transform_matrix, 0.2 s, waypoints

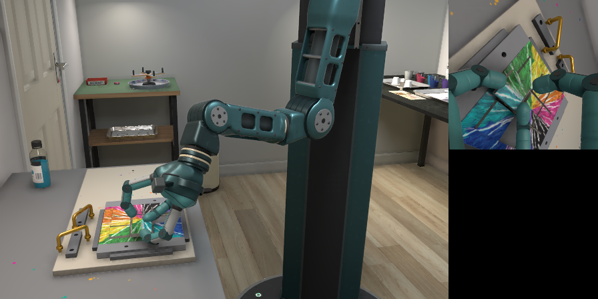R 435 -316 756, 23 -68 -70, -67 -63 39, 37, tips 0 -31 137, 18 11 134, -25 14 137. Base. Camera 1083 68 1150, -90 -29 -32, -30 95 -1
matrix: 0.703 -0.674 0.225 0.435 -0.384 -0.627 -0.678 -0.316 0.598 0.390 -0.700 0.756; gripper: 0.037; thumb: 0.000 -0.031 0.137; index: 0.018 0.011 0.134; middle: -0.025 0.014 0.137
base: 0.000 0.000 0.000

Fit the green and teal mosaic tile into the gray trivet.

matrix: 0.703 -0.672 0.231 0.435 -0.376 -0.627 -0.682 -0.315 0.604 0.392 -0.694 0.752; gripper: 0.022; thumb: 0.000 -0.027 0.135; index: 0.018 0.010 0.134; middle: -0.019 0.010 0.134
